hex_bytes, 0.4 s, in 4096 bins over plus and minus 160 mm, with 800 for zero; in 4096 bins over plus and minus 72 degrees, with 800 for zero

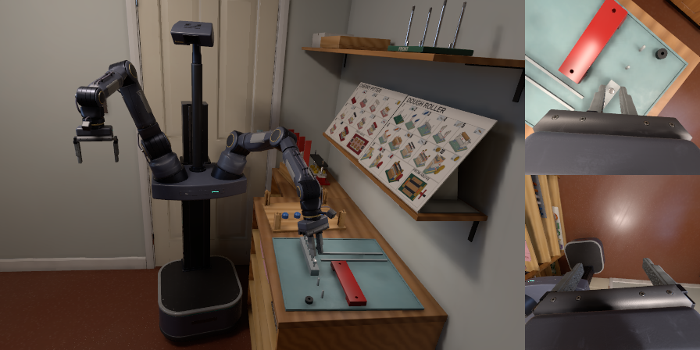R -571 423 1124, 0 100 0, -96 0 -29, 110. L 239 672 984, 20 94 -27, -80 0 -60, 25. Base. Camera 772, 2 37 93, 100 -7 0

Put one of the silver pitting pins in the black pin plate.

8008008008008008000007F0804843800800800C57800800800
